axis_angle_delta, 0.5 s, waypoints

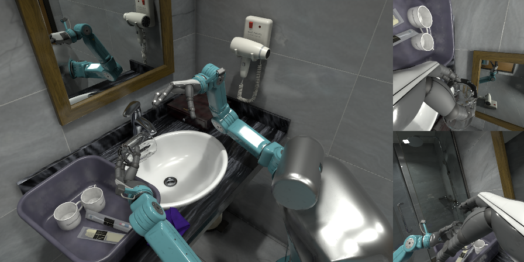R 586 -213 1200, 25 89 -39, 93 -11 35, 96, tips 16 -12 123, 21 106 124, 4 106 125. L 728 -131 1104, -10 -90 43, -65 38 66, 63, tips 16 -9 125, 21 -86 126, 4 -88 125. Camera 592 507 1651, -8 -80 -60, -100 10 0

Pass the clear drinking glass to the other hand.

right position: 0.0 0.0 0.0; thumb: 0.0 0.0 0.0; index: 0.0 0.0 0.0
left position: -3.4 -0.2 2.0; rotation: -0.83 0.55 -0.13 32.5; gripper: 4.9; thumb: 0.2 -3.8 -0.8; index: -0.1 2.6 -0.3; middle: 0.0 1.5 -0.2
